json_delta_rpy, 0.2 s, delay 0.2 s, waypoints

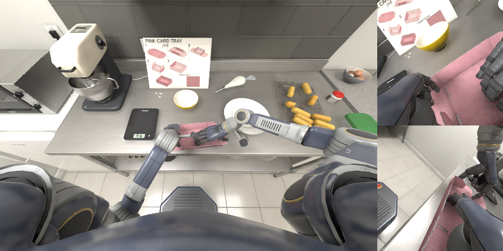R 388 -124 -4, 1 2 -100, -14 99 2, 96, tips 15 -37 105, 21 129 107, 4 130 108, -12 131 104, -31 125 83. L 407 56 22, 1 -8 -100, -99 -11 0, 49, tips 15 -3 124, 15 -91 125, 6 -44 75, -10 -40 66, -21 -39 60. Base. Head 0 58. Camera 97 -1 641, 53 0 -85, 0 -100 0

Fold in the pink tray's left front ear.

{"right": {"position": {"x": 1.8, "y": -3.9, "z": -13.0}, "rotation": {"roll": -3.1, "pitch": 0.3, "yaw": -0.5}, "thumb": {"thumb_x": -1.0, "thumb_y": 5.9, "thumb_z": 4.8}, "middle": {"middle_x": -3.8, "middle_y": -16.2, "middle_z": 9.2}, "ring": {"ring_x": 0.2, "ring_y": -0.4, "ring_z": -0.2}, "little": {"little_x": 0.0, "little_y": 0.1, "little_z": -0.1}}, "left": {"position": {"x": 3.3, "y": -37.8, "z": -0.5}, "rotation": {"roll": -1.3, "pitch": 0.9, "yaw": 0.3}, "grip": 0.50, "thumb": {"thumb_x": 1.2, "thumb_y": -0.7, "thumb_z": 0.0}, "index": {"index_x": 0.0, "index_y": -0.1, "index_z": 0.0}, "middle": {"middle_x": -0.1, "middle_y": 0.2, "middle_z": -0.3}, "ring": {"ring_x": -0.1, "ring_y": 0.0, "ring_z": 0.4}, "little": {"little_x": -0.1, "little_y": 0.4, "little_z": 0.4}}, "base": {"forward": -0.4, "left": -0.4, "turn_left": 0.0}, "head": {"pan": 0.0, "tilt": -0.2}}
